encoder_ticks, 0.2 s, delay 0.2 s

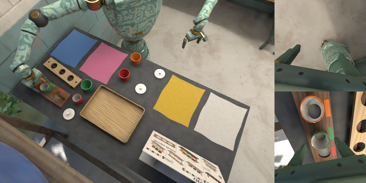R joints 77 90 -97 56 -97 80 -100, 285 -741 100, 0 0 -100, -64 77 0, 80. L joints 40 73 -53 127 99 -101 81, 343 332 85, 0 0 -100, 0 -100 0, 110. Torso joints 341. Base. Camera 935 -290 1035, -37 12 -92, 35 93 -2
2918,3077,950,2687,945,2961,908,80,2504,2881,1440,3493,3170,898,2973,110,341,0,0,2048

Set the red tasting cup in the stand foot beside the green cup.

2923,3081,957,2690,933,2974,905,80,2503,2881,1440,3493,3170,899,2973,110,341,0,0,2048
